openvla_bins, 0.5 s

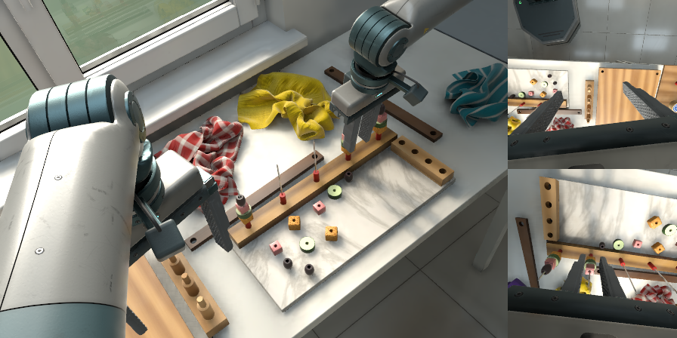R 204 -58 887, 6 54 84, -81 52 -27, 30. L -87 133 539, 15 64 76, -69 61 -38, 128. Camera 780, -15 -64 -76

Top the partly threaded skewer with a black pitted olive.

121 162 151 128 127 129 54 128 128 128 128 128 128 255
